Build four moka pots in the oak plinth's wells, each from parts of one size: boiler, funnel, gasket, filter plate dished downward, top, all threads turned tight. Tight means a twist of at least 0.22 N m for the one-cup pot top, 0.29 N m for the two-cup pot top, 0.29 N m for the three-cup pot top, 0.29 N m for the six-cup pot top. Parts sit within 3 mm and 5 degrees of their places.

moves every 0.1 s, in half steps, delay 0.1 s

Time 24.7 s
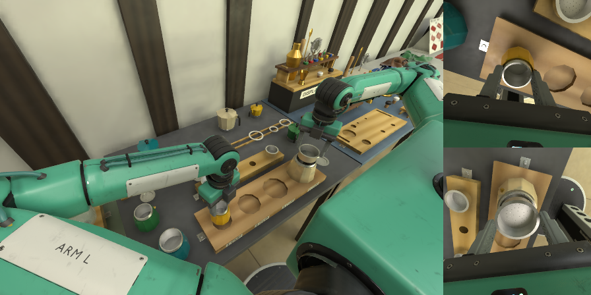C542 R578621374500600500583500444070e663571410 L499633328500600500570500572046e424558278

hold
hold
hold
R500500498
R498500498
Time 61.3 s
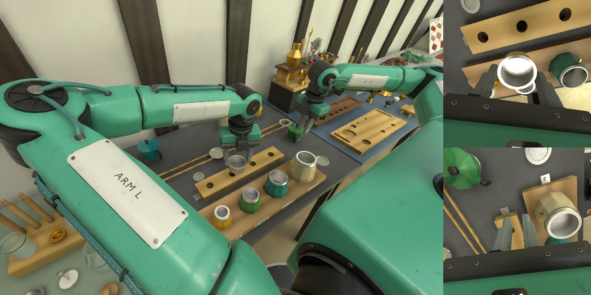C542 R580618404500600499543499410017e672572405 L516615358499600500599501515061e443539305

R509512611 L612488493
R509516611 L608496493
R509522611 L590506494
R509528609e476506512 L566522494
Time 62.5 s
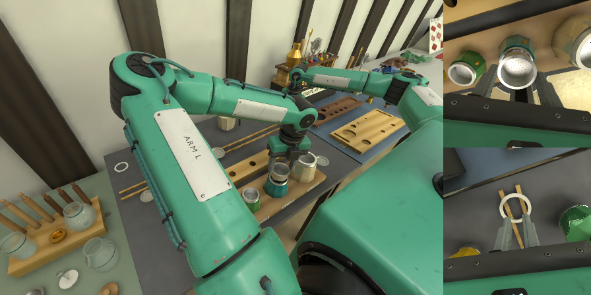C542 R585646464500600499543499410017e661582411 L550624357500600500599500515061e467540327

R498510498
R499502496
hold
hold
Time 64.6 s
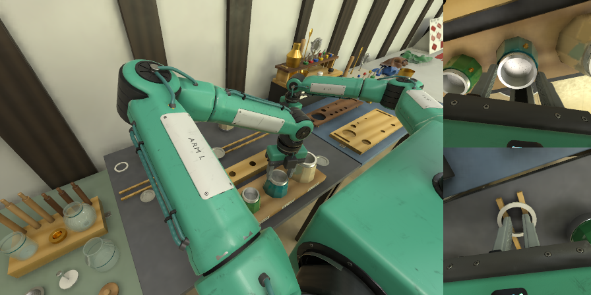C542 R585654464500600500544500410017e660584411 L550633357500600500599500515073e468543330

hold
L498498498
hold
R500492498 L498496498
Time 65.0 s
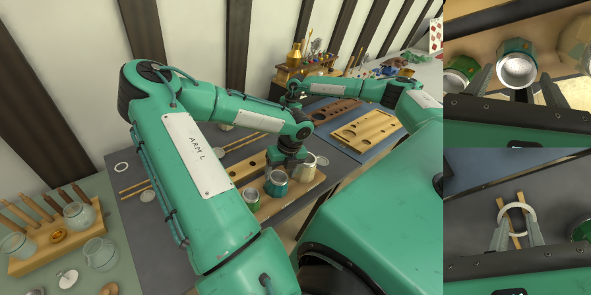C542 R585654464500600499544500410027e660584411 L550633357500600500599500515076e468543330

R500470498 L500484498
R499442496 L496472499500500500484
R496422485 L469466505500498500500
R490414470 L437470513500496500500
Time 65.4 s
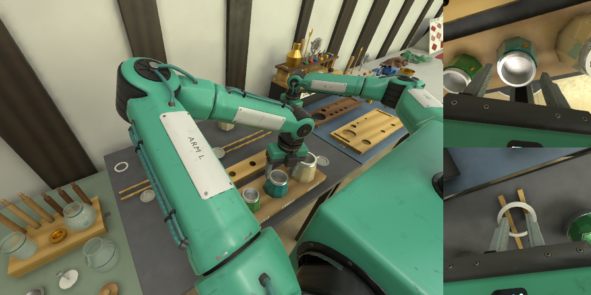C542 R585646464500600500543500410027e662581410 L549629357500600500599500515066e465541327

R482416447e510468498 L410484518500492500500e438498454
R475422425 L395500522500490500500e435506449
R469434410 L389510525500490500500e435516447
R467446402 L389514525500492500500e439520448
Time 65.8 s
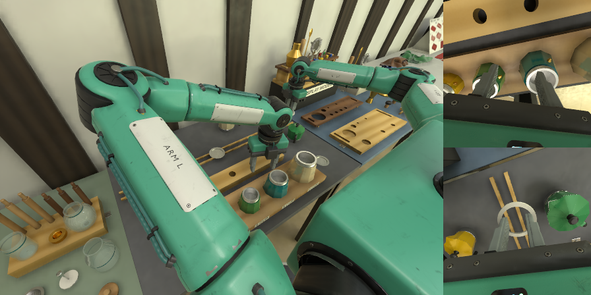C542 R582631454500600500544500410027e664576410 L532626361500600500598500520060e455541319

R465456397 L391518526500492500500
R466464394 L391520526500490502500
R464470391 L393524526500490502500
R463474389 L393528524502490500500
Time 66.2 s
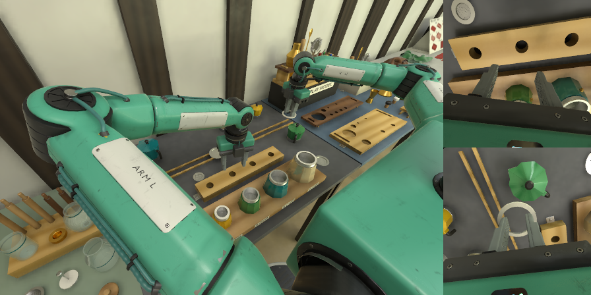C542 R575621433500600500544500410027e665573409 L508630367500600500596500527060e443546308

R463480389 L395534522502492500500e469528467
R461484389e463488515 L399538523500492502500e475528476
R463488389e455488517 L418542520500494502500e484530487
R461492387e447490518 L441546513502494500500e489530494
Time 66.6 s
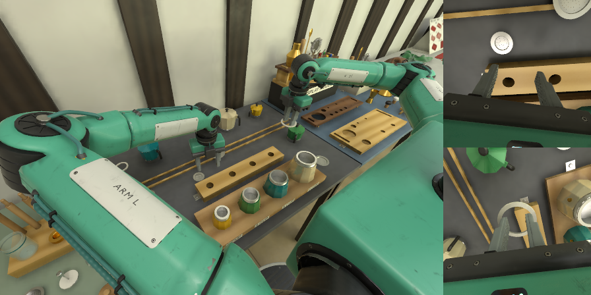C542 R566616407500600500543500410027e657570412 L484639373500600500594500534060e435554300

R463498387 L469550505
R463500387 L490548500
R463506389 L500530498
R462512391
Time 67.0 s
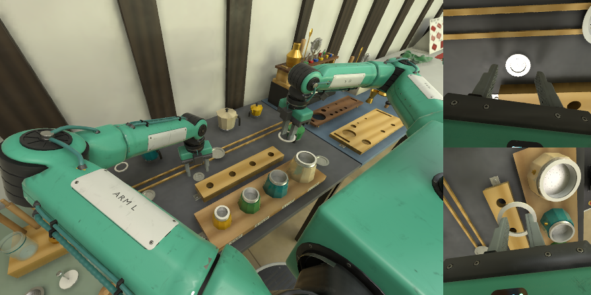C542 R559616386500600501543500410027e647569415 L478648375500600500594500535060e434558300

R464522391e403500513
R466530395
R474542419
R482552445
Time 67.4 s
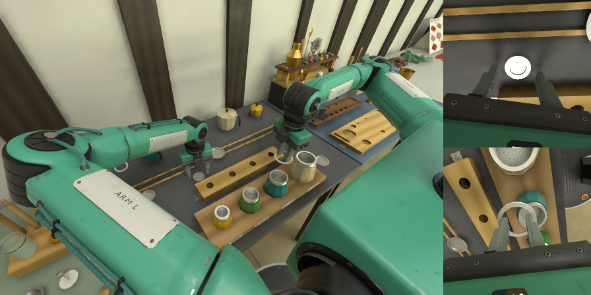C542 R551622361500600501544500410027e622571418 L478650375500600501594500535060e434559300

R492544472
R500528490
L502498498
hold
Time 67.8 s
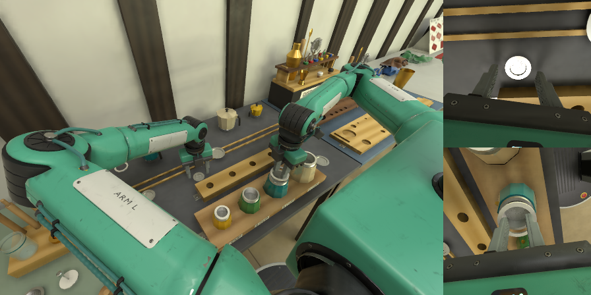C542 R549630356500600500543500410027e618575418 L478650375500600501594500535060e434559300

R500498500
hold
hold
hold
hold
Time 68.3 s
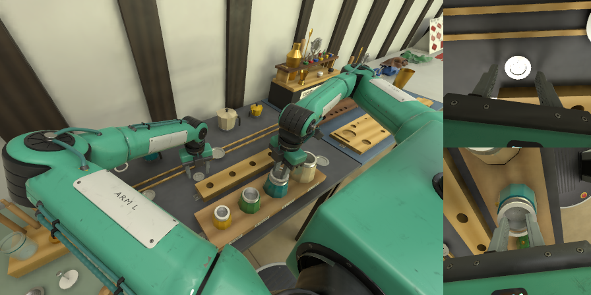C542 R549630357500600500544500410027e618575418 L478650375500600501594500535060e434559300

R502500498 L502498500
hold
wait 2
R500504500 L502508498
R500510500 L502518498
